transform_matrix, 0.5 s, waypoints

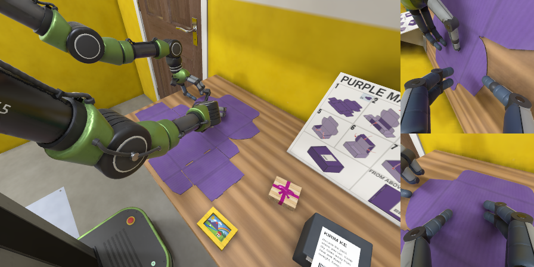R 704 38 842, 78 28 -57, 42 -90 13, 56, tips 0 -36 146, 12 38 146, -12 38 146. L 708 163 860, 29 -70 -65, -24 61 -76, 51, tips 0 36 145, 12 -33 146, -12 -33 146. Base. Camera 247 -448 1371, 42 56 -71, 78 -63 -3
right matrix: 0.471 0.418 0.777 0.704 0.339 -0.899 0.278 0.038 0.814 0.132 -0.565 0.842; gripper: 0.056; thumb: 0.000 -0.036 0.146; index: 0.012 0.038 0.146; middle: -0.012 0.038 0.146
left matrix: -0.925 -0.244 0.291 0.708 -0.379 0.607 -0.699 0.163 -0.006 -0.757 -0.654 0.860; gripper: 0.051; thumb: 0.000 0.036 0.145; index: 0.012 -0.033 0.146; middle: -0.012 -0.033 0.146
base: 0.000 0.000 0.000

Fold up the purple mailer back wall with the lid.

right matrix: 0.478 0.418 0.773 0.703 0.355 -0.896 0.265 0.037 0.803 0.148 -0.577 0.832; gripper: 0.066; thumb: 0.000 -0.045 0.147
left matrix: -0.927 -0.238 0.289 0.705 -0.375 0.595 -0.711 0.157 -0.003 -0.768 -0.641 0.865; gripper: 0.039; thumb: 0.000 0.032 0.146
